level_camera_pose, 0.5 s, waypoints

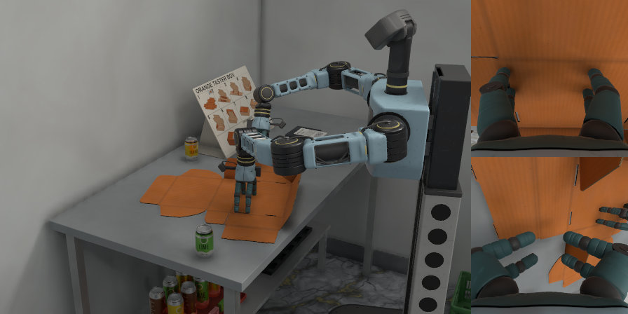R 82 851 2076, -9 90 -42, -17 -43 -89, 34, tips 19 -25 109, 19 25 109, -19 25 109, -19 -25 109. L 30 907 1808, -1 100 0, 19 0 98, 112, tips 18 66 131, 19 -66 131, -19 -66 131, -19 65 131. Base. Camera 922, 0 38 92, 100 0 0
R520713769491590458483457411034t500500500i500500500m500500500r500500500 L507727702499600500519500598112t500500500i500500500m500500500r500500500 B500500500

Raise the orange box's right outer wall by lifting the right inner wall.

R535725783489584447484446417034i500500499 L508730702500600500519500598101t500498501i500506502m500510503r500495502
